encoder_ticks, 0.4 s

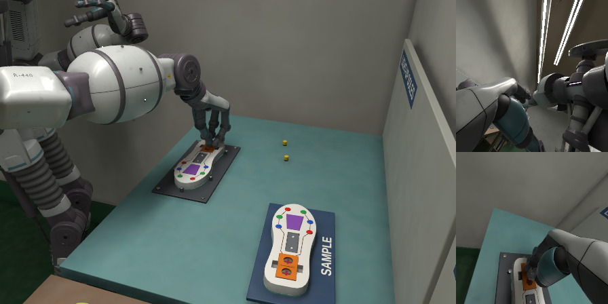R joints 24 62 -43 118 45 -48 17, 517 -249 48, 1 1 -100, 84 54 1, 0, tips 21 52 152, 34 61 154, 8 60 152. L joints -9 13 -6 133 127 -93 0, 160 40 344, -87 -49 1, -40 72 -57, 119, tips 21 13 152, 30 -130 154, 6 -130 154. Torso joints 569. Base. Camera 395 -1182 525, 16 86 -48, 99 -17 1
2321,2748,1560,3396,2562,1501,2240,0,21,52,152,34,61,154,8,60,152,1949,2200,1979,3562,3489,989,2051,119,21,13,152,30,-130,154,6,-130,154,569,0,0,2048

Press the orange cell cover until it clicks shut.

2332,2770,1571,3415,2585,1487,2239,40,21,22,154,34,90,156,9,88,154,1952,2200,1980,3568,3489,990,2052,119,21,13,152,30,-130,154,6,-130,154,567,0,0,2048
